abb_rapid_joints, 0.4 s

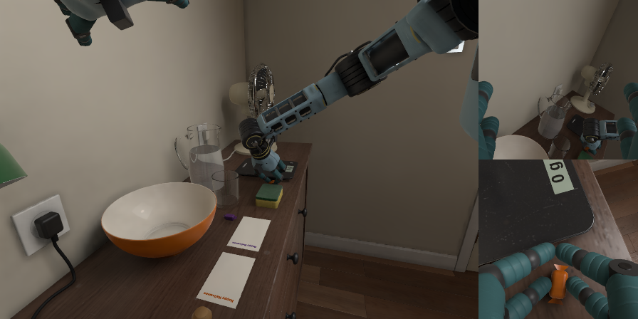R joints 46 60 -75 74 -135 83 41, 418 -544 833, -17 -56 -81, -96 29 0, 0, tips 19 -10 129, 19 5 128, -19 15 131, -19 -14 130. L joints 64 42 -59 121 54 -27 132, 501 -55 1270, 49 -87 -7, -82 -48 31, 112, tips 19 66 131, 19 -66 131, -19 -66 131, -19 66 131. Torso joints 782. Camera 251 245 1193, 32 -88 -34, -94 -33 -4
T_ROB_R: MoveAbsJ [45.8,60.0,-74.7,74.0,-135.2,83.3,40.9], vmax, fine, tool0;
T_ROB_R: g_MoveTo 0.0;
T_ROB_R: Set_thumb [18.6,-9.9,128.7];
T_ROB_R: Set_index [18.6,5.4,127.5];
T_ROB_R: Set_middle [-18.6,14.7,130.6];
T_ROB_R: Set_ring [-18.6,-14.5,130.5];
T_ROB_L: MoveAbsJ [63.8,42.0,-59.0,121.0,54.0,-26.6,131.8], vmax, fine, tool0;
T_ROB_L: g_MoveTo 111.7;
T_ROB_L: Set_thumb [18.6,66.1,131.0];
T_ROB_L: Set_index [18.6,-66.2,131.0];
T_ROB_L: Set_middle [-18.6,-66.2,131.0];
T_ROB_L: Set_ring [-18.6,66.2,131.0];
Set_torso [782.2];

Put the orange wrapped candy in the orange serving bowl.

T_ROB_R: MoveAbsJ [48.8,63.4,-73.4,83.2,-134.5,90.2,40.5], vmax, fine, tool0;
T_ROB_R: g_MoveTo 0.1;
T_ROB_R: Set_thumb [18.6,-7.5,128.0];
T_ROB_R: Set_index [18.6,2.9,126.4];
T_ROB_R: Set_middle [-18.6,2.1,125.9];
T_ROB_R: Set_ring [-18.6,-1.9,125.6];
